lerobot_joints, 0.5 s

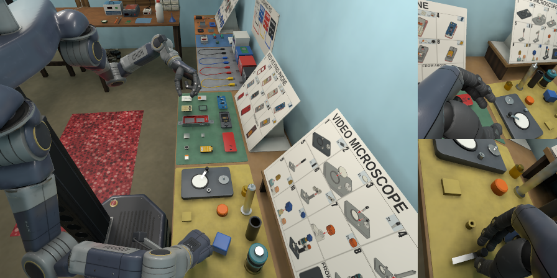R joints 79 30 -59 90 60 -88 -63, 435 -331 27, 0 0 -100, 64 77 0, 15, tips 15 32 125, 24 61 126, 6 62 126, -10 40 66, -22 39 60. L joints -95 -46 110 113 93 -71 26, 424 172 248, -10 -81 -58, -99 12 0, 30, tips 15 -24 124, 24 -69 126, 6 -69 125, -10 -40 66, -22 -39 60. Torso joints 588. Base. Camera 461 -567 739, 5 70 -71, 100 -6 1
{"right_j1.pos": 78.7, "right_j2.pos": 30.4, "right_j3.pos": -59.1, "right_j4.pos": 89.9, "right_j5.pos": 60.2, "right_j6.pos": -88.1, "right_j7.pos": -62.7, "right_grip.pos": 15, "right_thumb_x.pos": 15.2, "right_thumb_y.pos": 32.1, "right_thumb_z.pos": 124.9, "right_index_x.pos": 23.9, "right_index_y.pos": 61.4, "right_index_z.pos": 125.7, "right_middle_x.pos": 6.0, "right_middle_y.pos": 62.1, "right_middle_z.pos": 125.6, "right_ring_x.pos": -9.9, "right_ring_y.pos": 40.2, "right_ring_z.pos": 65.9, "right_little_x.pos": -21.7, "right_little_y.pos": 38.7, "right_little_z.pos": 59.7, "left_j1.pos": -94.6, "left_j2.pos": -46.2, "left_j3.pos": 109.9, "left_j4.pos": 113.3, "left_j5.pos": 93.5, "left_j6.pos": -71.2, "left_j7.pos": 26.4, "left_grip.pos": 31, "left_thumb_x.pos": 15.1, "left_thumb_y.pos": -24.4, "left_thumb_z.pos": 124.5, "left_index_x.pos": 23.6, "left_index_y.pos": -69.5, "left_index_z.pos": 125.6, "left_middle_x.pos": 6.0, "left_middle_y.pos": -68.7, "left_middle_z.pos": 125.3, "left_ring_x.pos": -9.6, "left_ring_y.pos": -40.4, "left_ring_z.pos": 66.3, "left_little_x.pos": -21.5, "left_little_y.pos": -39.0, "left_little_z.pos": 60.1, "t1.pos": 587.9, "forward.pos": 0.0, "left.pos": 0.0, "turn_left.pos": 0.0}

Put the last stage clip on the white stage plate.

{"right_j1.pos": 78.7, "right_j2.pos": 30.4, "right_j3.pos": -59.1, "right_j4.pos": 89.9, "right_j5.pos": 60.2, "right_j6.pos": -88.1, "right_j7.pos": -62.7, "right_grip.pos": 6, "right_thumb_x.pos": 15.1, "right_thumb_y.pos": 35.4, "right_thumb_z.pos": 123.5, "right_index_x.pos": 23.2, "right_index_y.pos": 56.2, "right_index_z.pos": 126.0, "right_middle_x.pos": 6.0, "right_middle_y.pos": 56.3, "right_middle_z.pos": 125.7, "right_ring_x.pos": -9.9, "right_ring_y.pos": 40.1, "right_ring_z.pos": 65.9, "right_little_x.pos": -21.5, "right_little_y.pos": 38.7, "right_little_z.pos": 59.8, "left_j1.pos": -94.6, "left_j2.pos": -46.2, "left_j3.pos": 109.9, "left_j4.pos": 113.3, "left_j5.pos": 93.5, "left_j6.pos": -71.2, "left_j7.pos": 26.4, "left_grip.pos": 31, "left_thumb_x.pos": 15.2, "left_thumb_y.pos": -24.3, "left_thumb_z.pos": 124.5, "left_index_x.pos": 23.6, "left_index_y.pos": -69.6, "left_index_z.pos": 125.6, "left_middle_x.pos": 5.9, "left_middle_y.pos": -68.9, "left_middle_z.pos": 125.4, "left_ring_x.pos": -9.6, "left_ring_y.pos": -40.7, "left_ring_z.pos": 66.4, "left_little_x.pos": -21.4, "left_little_y.pos": -39.0, "left_little_z.pos": 60.1, "t1.pos": 587.9, "forward.pos": 0.0, "left.pos": 0.0, "turn_left.pos": 0.0}
